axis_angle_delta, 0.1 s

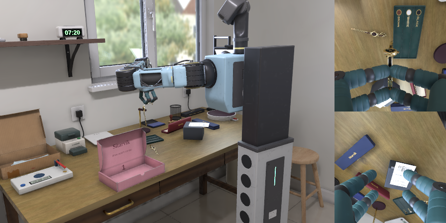R 423 -181 241, 17 14 -97, -86 50 -8, 39, tips 19 -28 131, 19 27 131, -19 28 131, -19 -28 131. L 495 225 227, -1 -12 -99, 100 -1 -1, 0, tips 19 6 108, 19 -7 108, -19 -7 108, -19 7 109. Base. Camera -914 927 584, 84 -48 -25, -51 -86 -3

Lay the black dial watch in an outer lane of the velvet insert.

right position: 0.0 0.0 0.0; gripper: 4.0; thumb: 0.0 0.1 0.0; index: 0.0 0.0 0.0; middle: 0.0 0.0 0.0; ring: 0.0 0.0 0.0
left position: 4.0 2.5 -4.5; rotation: -0.97 -0.13 0.19 2.8; thumb: 0.0 -0.2 -0.2; index: 0.0 0.4 -0.3; middle: 0.0 0.5 -0.3; ring: 0.0 -0.4 -0.3
base: 0.0 0.0 0.0
